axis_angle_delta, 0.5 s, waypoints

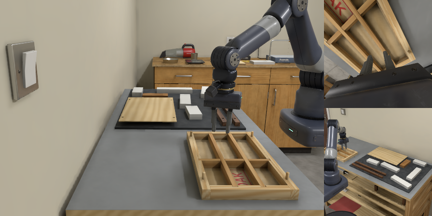R 504 313 83, 0 0 -100, 95 -31 0, 33. Base. Camera 694 1245 409, 0 -96 -27, -100 0 1

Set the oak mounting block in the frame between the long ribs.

position: 9.3 -14.1 -0.4; rotation: 0.00 -0.01 -1.00 32.6; gripper: 4.8
base: 0.0 0.0 0.0
